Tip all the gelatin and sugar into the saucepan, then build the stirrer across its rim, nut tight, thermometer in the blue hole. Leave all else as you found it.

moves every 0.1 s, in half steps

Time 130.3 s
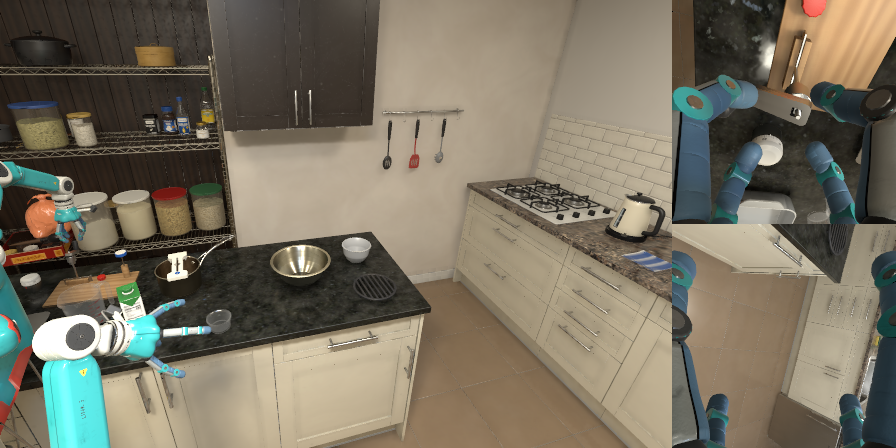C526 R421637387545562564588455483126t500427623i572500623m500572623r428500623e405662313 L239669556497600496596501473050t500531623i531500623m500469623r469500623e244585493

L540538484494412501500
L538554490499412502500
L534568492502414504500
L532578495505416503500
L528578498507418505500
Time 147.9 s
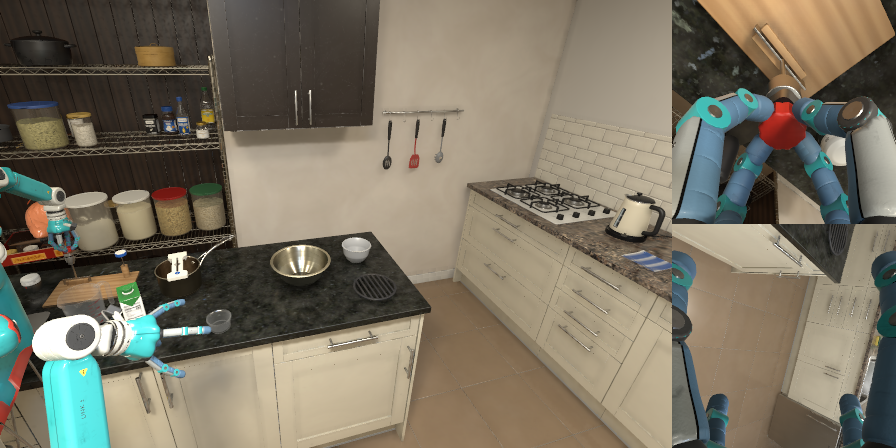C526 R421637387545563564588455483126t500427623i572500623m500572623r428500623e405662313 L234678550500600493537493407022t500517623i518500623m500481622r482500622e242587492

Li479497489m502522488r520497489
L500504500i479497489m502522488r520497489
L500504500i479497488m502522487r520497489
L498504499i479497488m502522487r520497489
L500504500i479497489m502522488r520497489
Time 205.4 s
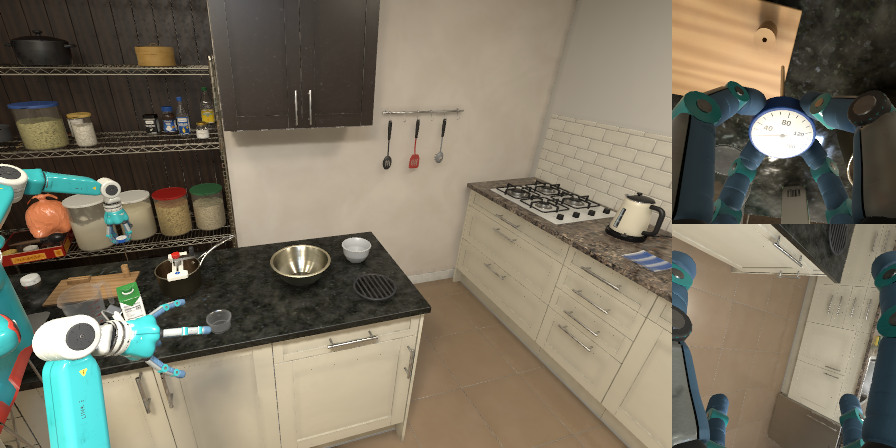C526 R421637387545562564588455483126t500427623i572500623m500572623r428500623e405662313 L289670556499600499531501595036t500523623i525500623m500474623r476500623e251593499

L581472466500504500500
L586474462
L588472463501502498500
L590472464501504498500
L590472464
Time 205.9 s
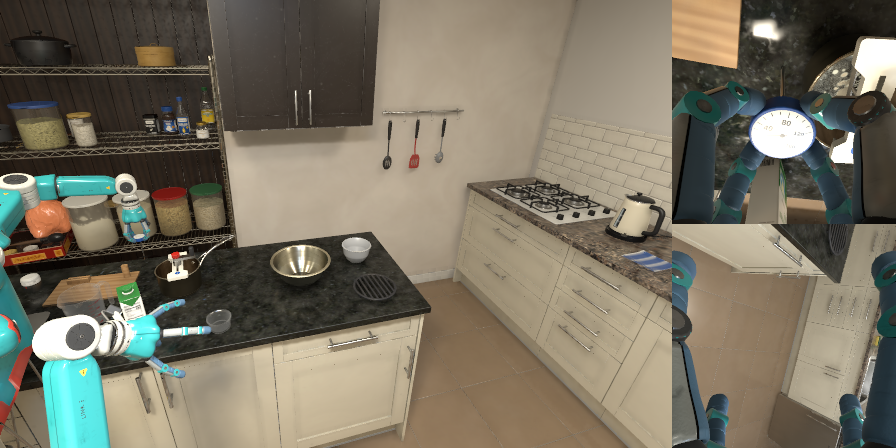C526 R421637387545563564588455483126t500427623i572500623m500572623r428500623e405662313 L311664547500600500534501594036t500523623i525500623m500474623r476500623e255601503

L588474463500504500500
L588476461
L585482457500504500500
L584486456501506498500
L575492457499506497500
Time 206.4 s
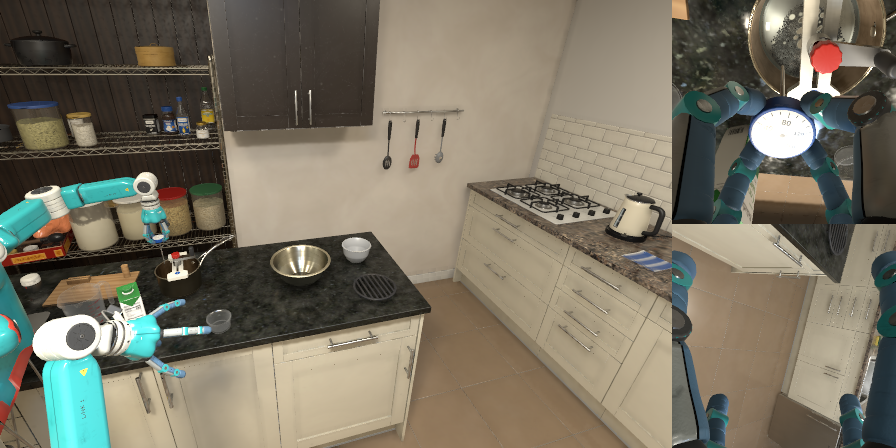C526 R421637387545563564588455483126t500427623i572500623m500572623r428500623e405662313 L339659535500600500538500592036t500523623i525500623m500474623r476500623e270613508

L562496460498506499500
L543498469500506500500
L524498483
L508498491
hold
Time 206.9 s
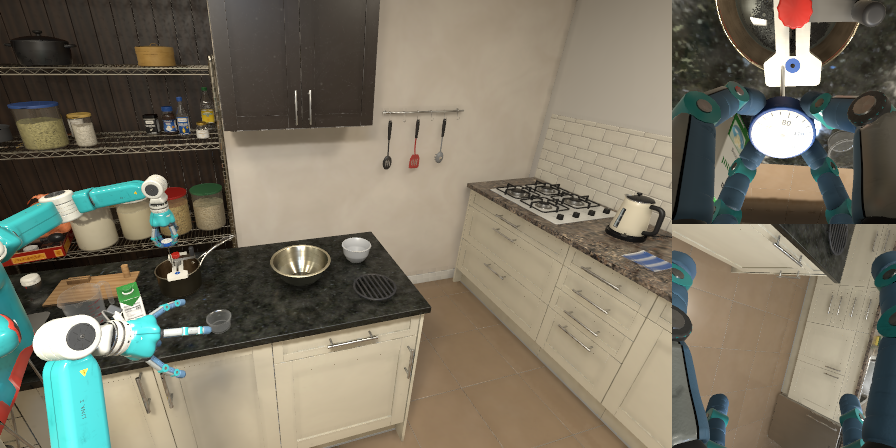C526 R421637387545563564588455483126t500427623i572500623m500572623r428500623e405662313 L347659530500600499541501591036t500523623i525500623m500474623r476500623e279616509

hold
hold
L500498500
L501500498
L503502499498502499500
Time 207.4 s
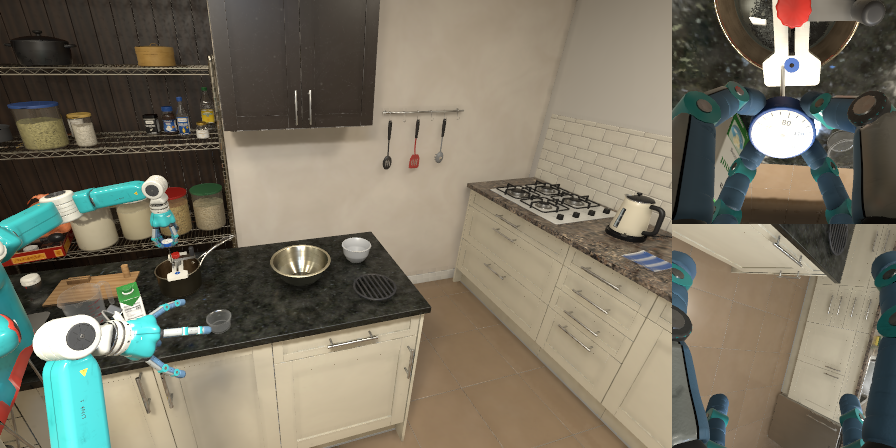C526 R421637387545563564588455483126t500427623i572500623m500572623r428500623e405662313 L348659530500600499541501591036t500523623i525500623m500474623r476500623e279616509

L503504499
L506506499498500499500
L506506499
L506504499498500499500
L506504499
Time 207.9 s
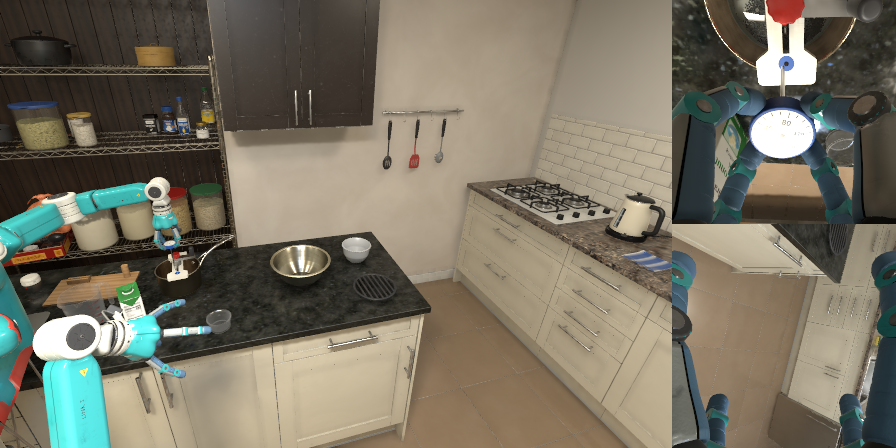C526 R421637387545563564588455483126t500427623i572500623m500572623r428500623e405662313 L350662530501600497541502591036t500523623i525500623m500474623r476500623e280618509

L506506499
L503508499
L501508498
L498508499
L498508499
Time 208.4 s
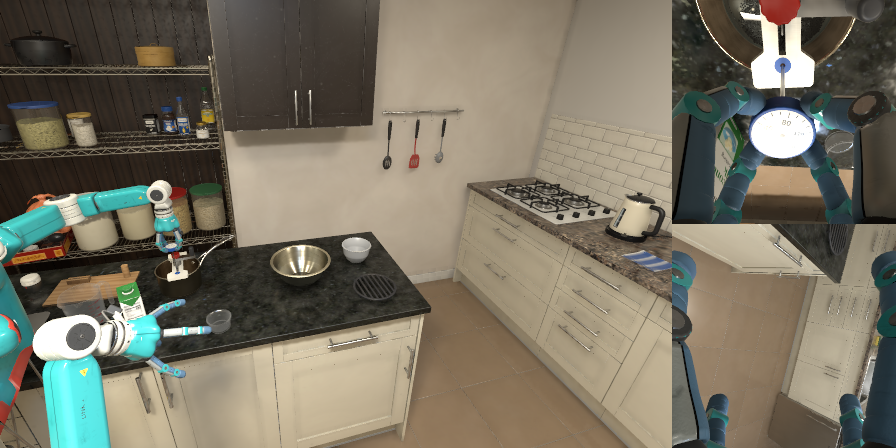C526 R421637387545563564588455483126t500427623i572500623m500572623r428500623e405662313 L350665530501600497541502591036t500523623i525500623m500474623r476500623e281619509

L498508499
L498508499
L498508499
L498506499
L498504499
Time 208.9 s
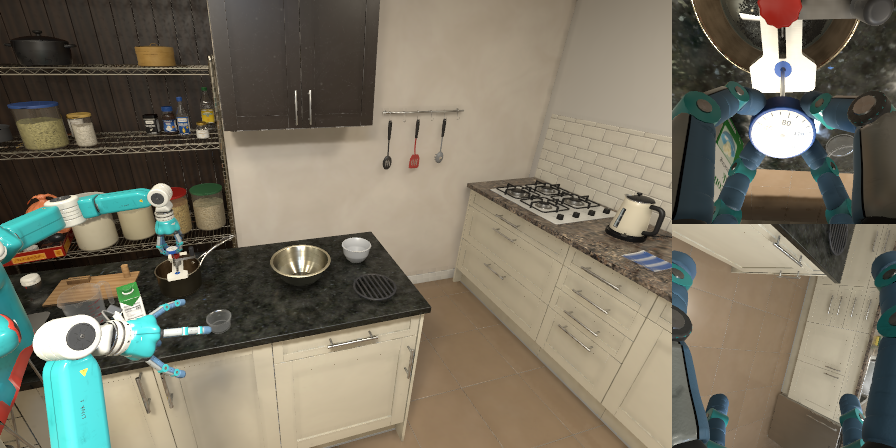C526 R421637387545563564588455483126t500427623i572500623m500572623r428500623e405662313 L350667530501600497541502591036t500523623i525500623m500474623r476500623e281620509

L498502499
hold
hold
hold
L498502499
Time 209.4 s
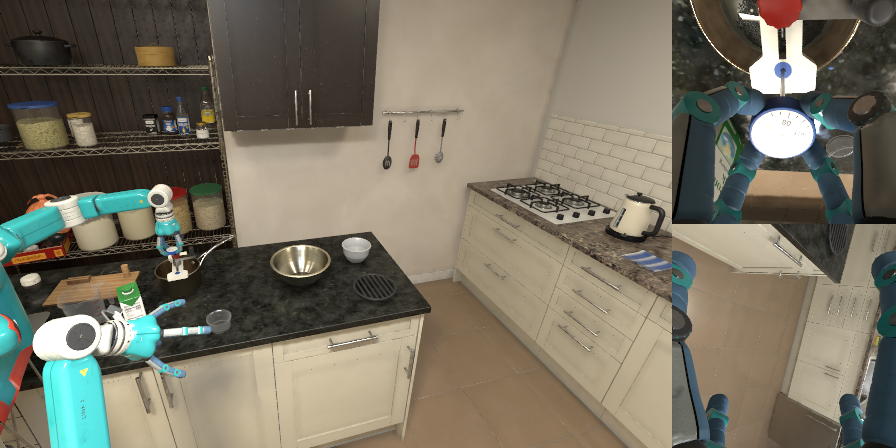C526 R421637387545563564588455483126t500427623i572500623m500572623r428500623e405662313 L350668530501600497541502591036t500523623i525500623m500474623r476500623e281621509

L498508499498500499500
L498520499
L499532497
L499542497
L498546499
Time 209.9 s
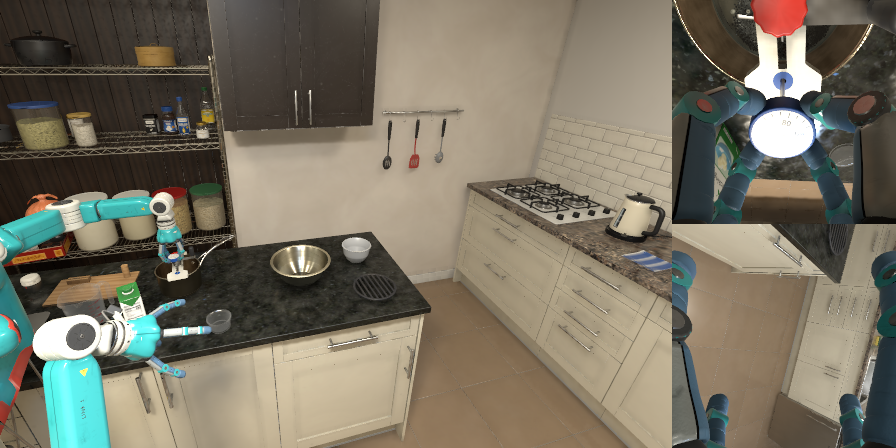C526 R421637387545563564588455483126t500427623i572500623m500572623r428500623e405662313 L350677529501600497541502591036t500523623i525500623m500474623r476500623e281624509

L500546500i478499489m501524488r521499490
L501546498
L499540497
L499532497
L498522499
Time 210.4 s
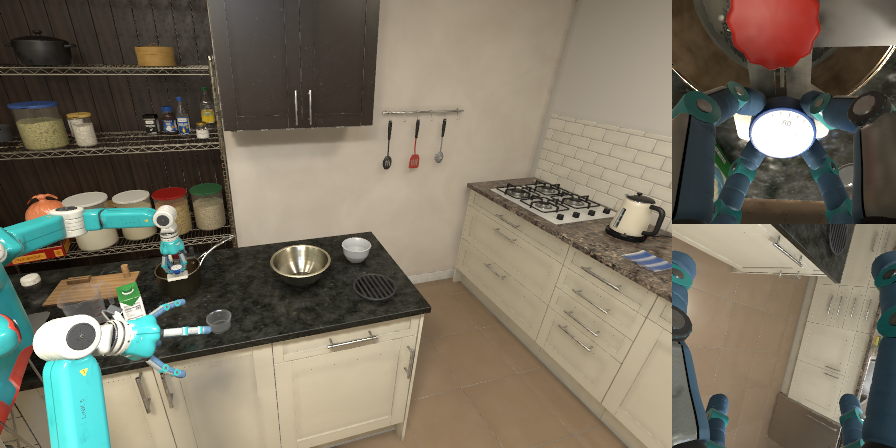C526 R421637387545563564588455483126t500427623i572500623m500572623r428500623e405662313 L350689529501600497541502591036t500523623i525500623m500474623r476500623e281629508

L499514497
L499506497
L499502497
hold
hold
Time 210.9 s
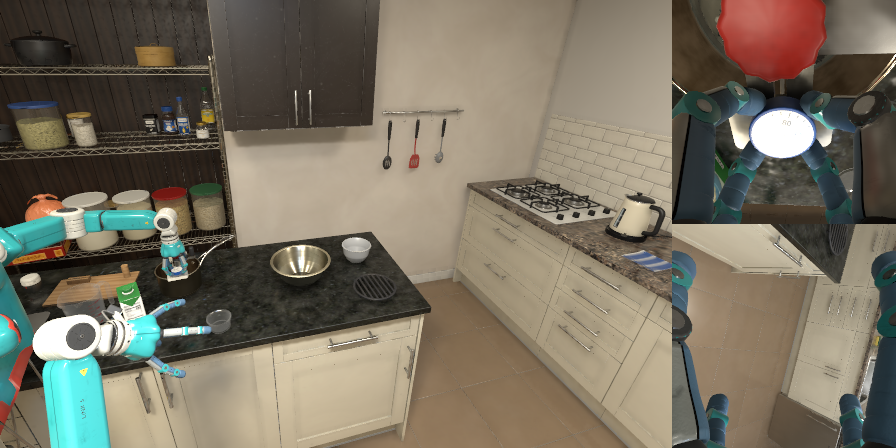C526 R421637387545563564588455483126t500427623i572500623m500572623r428500623e405662313 L351690529501600497541502591036t500523623i525500623m500474623r476500623e281630508

hold
hold
hold
hold
hold
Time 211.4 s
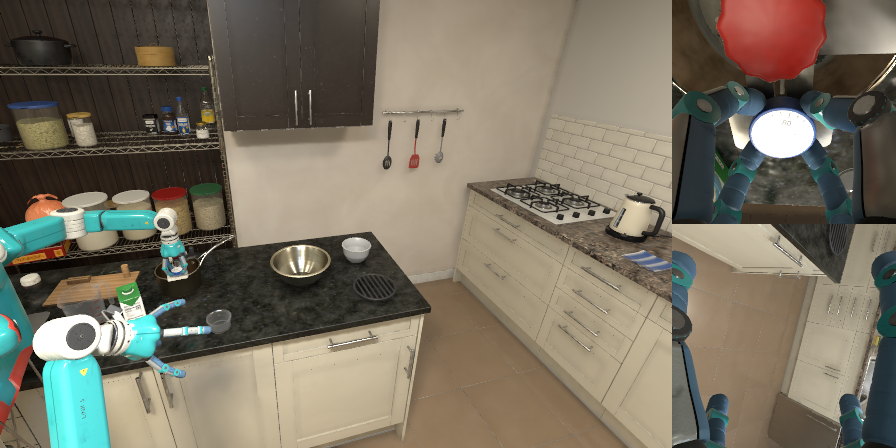C526 R421637387545563564588455483126t500427623i572500623m500572623r428500623e405662313 L351690529501600497541502591036t500523623i525500623m500474623r476500623e281630508

Lt500490496i485500494m501516493r514500494
L498496499499502497500t500498499i496500499m500504499r504500499
Lt500501500i501500500m500499500r499500500
L498496499500500500500t500502500i502500500m500498500r498500500
L498494499t500503500i503500500m500497500r497500500
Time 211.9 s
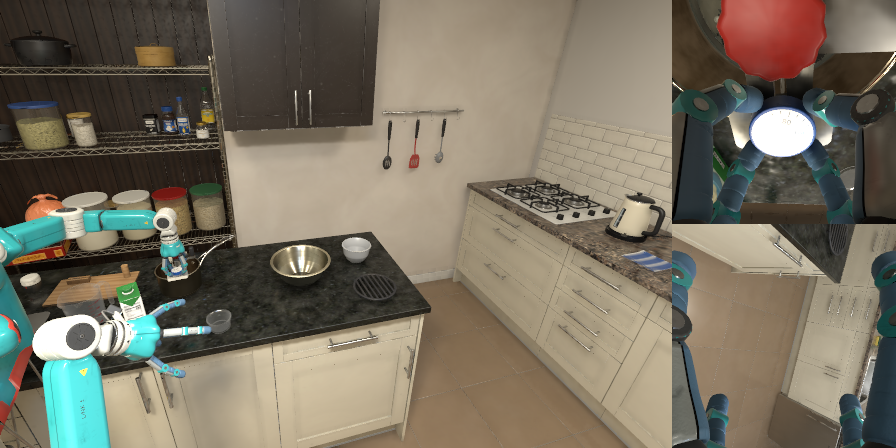C526 R421637387545563564588455483126t500427623i572500623m500572623r428500623e405662313 L350690529502600497542502591041t500526623i527500623m500472623r474500623e281630508

L500490500t500506500i505500500m500495500r495500500
L498480499t500514500i513500500m500487500r487500500
L498468499t500515500i514500500m500487500r486500500
L497458501
L497452501
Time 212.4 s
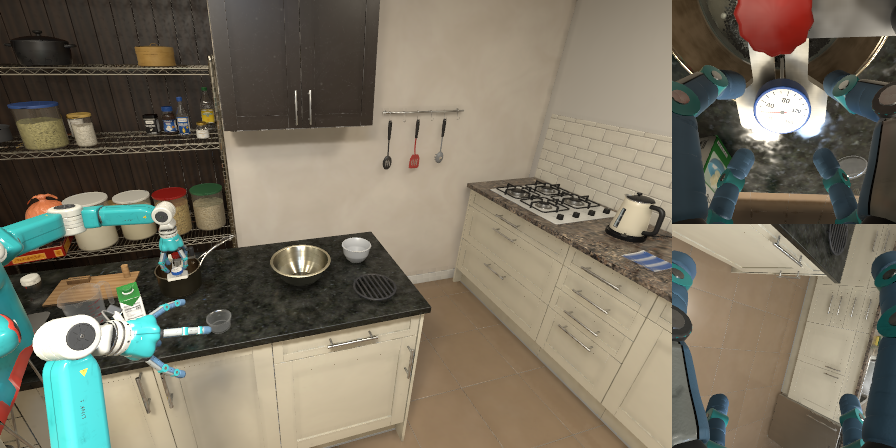C526 R421637387545563564588455483126t500427623i572500623m500572623r428500623e405662313 L351683529502600497542502591070t500542623i541500623m500459623r460500623e281627508

L495450497503500499500r497500500
L492450494509500501500
L482456490519502501500
L474462485529504500500
L467466477539504500500
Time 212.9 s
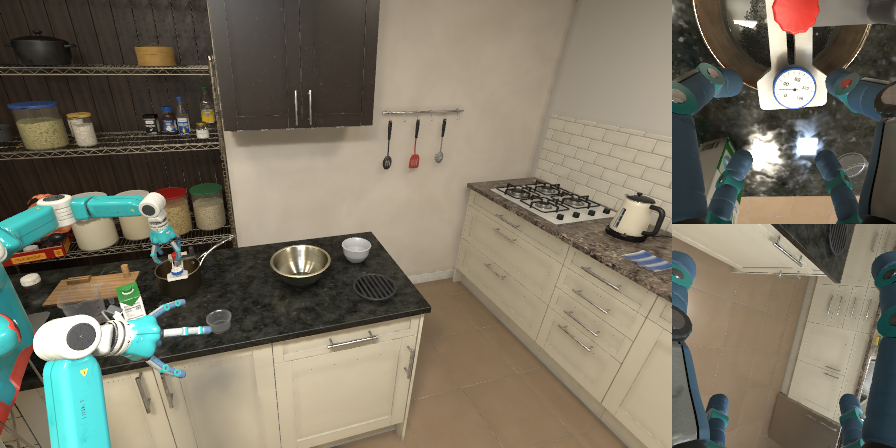C526 R421637387545563564588455483126t500427623i572500623m500572623r428500623e405662313 L347671527501599515544486589071t500543623i542500623m500458623r458500623e275620509

L464468475546504500500
L460470473549506499500
L463472472549506499500
L463472472548504501500
L468472473546504500500
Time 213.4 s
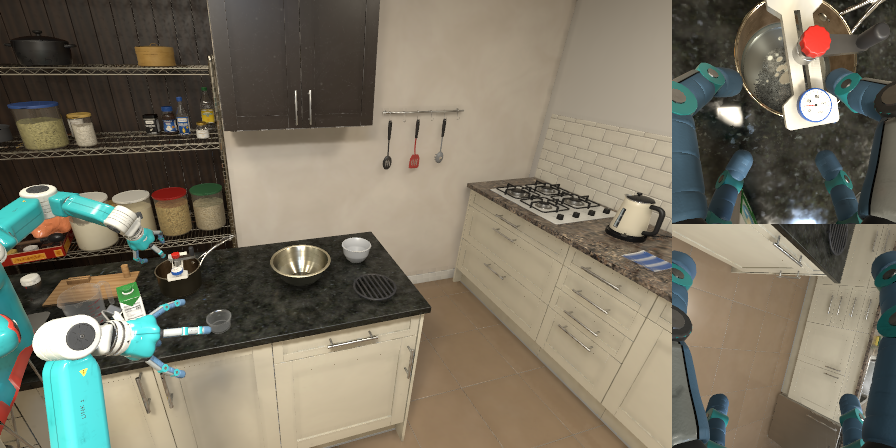C526 R421637387545563564588455483126t500427623i572500623m500572623r428500623e405662313 L338664522502584554548451573072t500543623i542500623m500458623r458500623e266611507

L473476476539504500500
L476480481532504500500
L485486487522502500500
L493492493512500501500
L497496498
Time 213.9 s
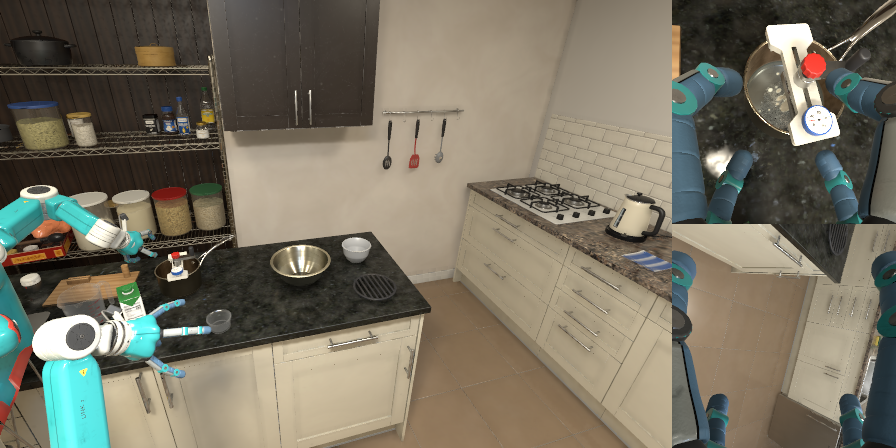C526 R421637387545563564588455483126t500427623i572500623m500572623r428500623e405662313 L333659518503567575550434557072t500543623i542500623m500458623r458500623e266612507

hold
hold
hold
hold
hold
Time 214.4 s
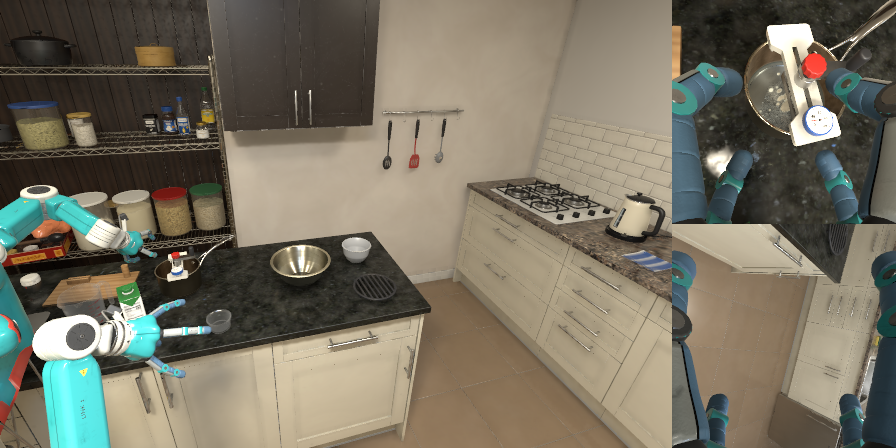C526 R421637387545563564588455483126t500427623i572500623m500572623r428500623e405662313 L333659518503567574550434557072t500543623i542500623m500458623r458500623e265612507

hold
hold
hold
hold
hold
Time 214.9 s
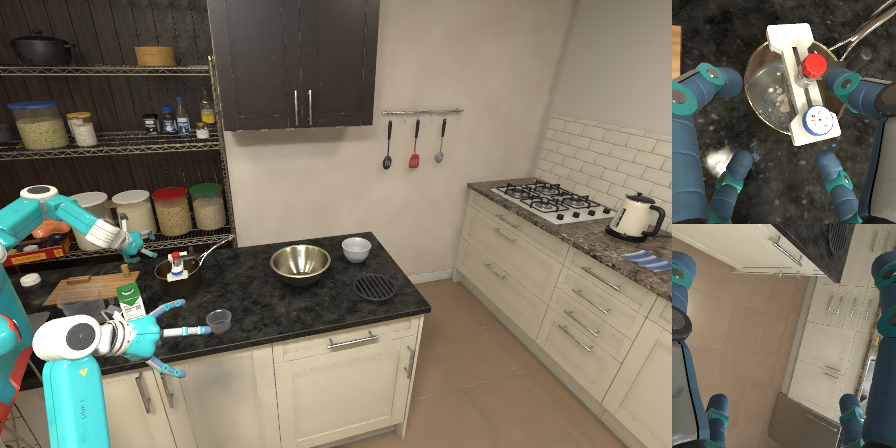C526 R421637387545563564588455483126t500427623i572500623m500572623r428500623e405662313 L333659518503567574550434557072t500543623i542500623m500458623r458500623e266612507

hold
hold
hold
hold
hold
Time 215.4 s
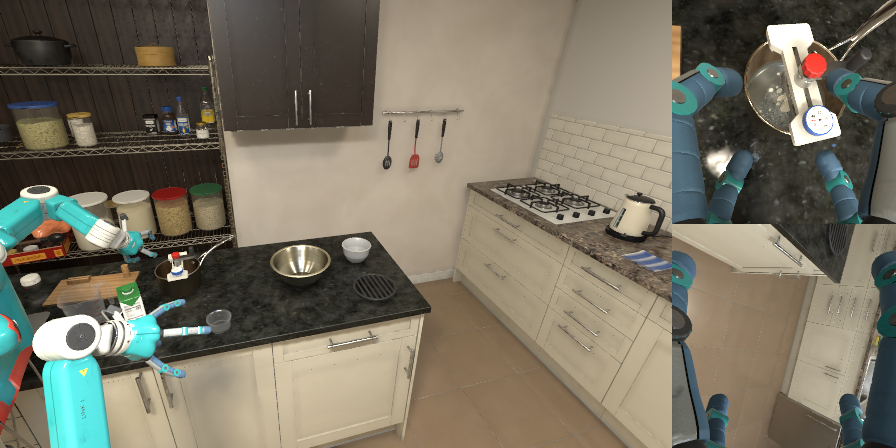C526 R421637387545563564588455483126t500427623i572500623m500572623r428500623e405662313 L333659518503567574550434557072t500543623i542500623m500458623r458500623e266612507

done
